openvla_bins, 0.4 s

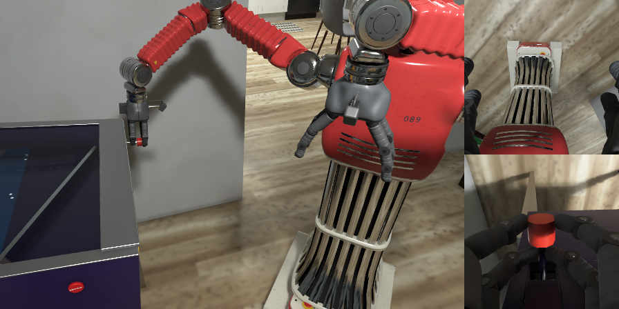R -312 -47 1106, -13 83 54, 31 56 -77, 21, tips 19 -19 146, 18 19 146, -18 11 143, -18 -11 143. L 197 4 591, 0 81 59, -89 -27 36, 126, tips 18 74 147, 18 -74 147, -18 -74 147, -18 74 147. Camera 1483, 0 -81 -59

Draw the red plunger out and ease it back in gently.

126 128 128 128 128 128 50 128 110 135 128 152 139 128 146 137 128 110 137 128 128 128 128 128 128 255 128 128 128 128 128 128 128 128 128 128 128 128
